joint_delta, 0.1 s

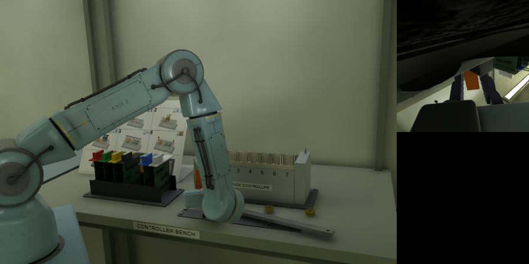R joints -5 61 -12 113 68 104 -25, 546 149 52, 20 96 -22, -98 20 -1, 26. Torso joints 583. Camera 124 -851 482, 36 90 -23, 92 -38 -5

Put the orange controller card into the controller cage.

R481506498496515504502500
